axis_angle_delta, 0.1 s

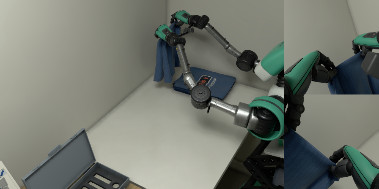R 832 -153 416, 67 -24 -71, 74 7 67, 0, tips 11 43 122, 22 57 125, 4 60 127, -13 52 122, -28 53 109. L 789 3 416, 54 -51 -66, -74 8 -67, 0, tips 20 -44 123, 21 -59 127, 4 -55 125, -12 -50 119, -28 -51 109. Base. Camera -298 1435 1255, 55 -61 -57, -76 -64 -4

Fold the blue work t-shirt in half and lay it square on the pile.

right position: -0.1 0.1 0.1; rotation: -0.81 -0.57 -0.12 0.2; gripper: 0.0; thumb: 0.9 3.2 -1.8; index: -0.3 -2.0 -1.0; middle: 0.1 -1.4 -0.7; ring: 0.0 -0.1 -0.1; little: 0.0 0.1 0.0
left position: -0.1 0.2 0.0; thumb: 0.1 -3.2 -1.9; index: -0.2 2.4 -1.1; middle: 0.0 1.1 -0.6; ring: 0.0 0.0 0.0
base: 0.0 -1.1 -3.9
